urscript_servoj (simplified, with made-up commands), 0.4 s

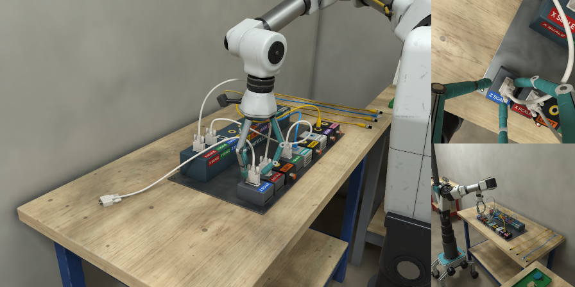R joints 115 43 -123 123 -87 66 -13, 386 -123 87, 5 0 -100, -3 -100 0, 44, tips 0 -29 199, 25 14 200, -25 14 199. Torso joints 374. Base. Camera -22 609 532, 53 -74 -41, -82 -58 0
servoj([2.0130, 0.7455, -2.1527, 2.1460, -1.5191, 1.1562, -0.2327])
rq_move(190)
set_thumb([0.000, -0.029, 0.199])
set_index([0.025, 0.014, 0.200])
set_middle([-0.025, 0.014, 0.199])
set_torso([0.374])
set_base([0.000, 0.000, 0.0000])

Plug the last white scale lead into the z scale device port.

servoj([2.0224, 0.7570, -2.1342, 2.1077, -1.4348, 1.1992, -0.3375])
set_index([0.025, 0.015, 0.200])
set_middle([-0.024, 0.014, 0.199])
